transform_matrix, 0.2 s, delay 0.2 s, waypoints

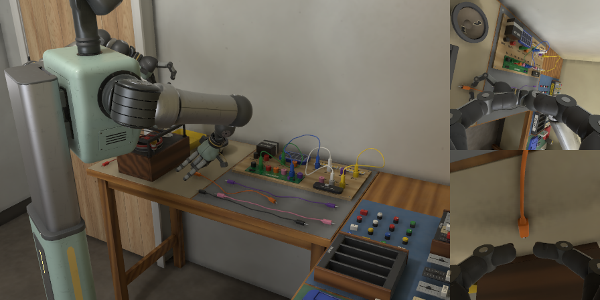R 482 190 26, -24 49 -84, -95 -31 9, 16, tips 0 -18 129, 23 102 129, 0 16 131, -23 101 131. L 479 347 341, 68 -48 -56, 35 -46 81, 16, tips 0 18 129, 23 -102 129, 0 -16 131, -23 -103 129. Base. Camera -368 -1285 849, 51 76 -40, 83 -56 -3
right matrix: 0.212 -0.947 -0.242 0.482 -0.815 -0.308 0.490 0.190 -0.539 0.093 -0.837 0.026; gripper: 0.016; thumb: 0.000 -0.018 0.129; index: 0.023 0.102 0.129; middle: 0.000 0.016 0.131; ring: -0.023 0.101 0.131
left matrix: 0.648 0.347 0.678 0.479 0.747 -0.464 -0.476 0.347 0.150 0.815 -0.560 0.341; gripper: 0.016; thumb: 0.000 0.018 0.129; index: 0.023 -0.102 0.129; middle: 0.000 -0.016 0.131; ring: -0.023 -0.103 0.129
base: 0.000 0.000 0.000

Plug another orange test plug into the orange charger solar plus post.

right matrix: 0.213 -0.948 -0.238 0.482 -0.816 -0.306 0.491 0.190 -0.538 0.090 -0.838 0.023; gripper: 0.017; index: 0.023 0.102 0.130; middle: 0.000 0.017 0.131; ring: -0.023 0.103 0.128
left matrix: 0.647 0.353 0.677 0.478 0.748 -0.465 -0.473 0.347 0.147 0.812 -0.564 0.342; thumb: 0.000 0.019 0.128
base: 0.001 0.000 0.001
